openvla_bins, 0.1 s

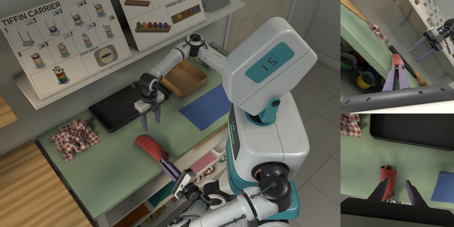R -88 48 1375, 0 67 74, 75 -49 44, 62. L -30 218 1342, -63 -57 53, 41 -82 -40, 10. Base. Camera 1942, 0 -67 -74

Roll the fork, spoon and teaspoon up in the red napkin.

128 128 128 128 128 128 123 129 128 128 127 132 131 12 128 128 128
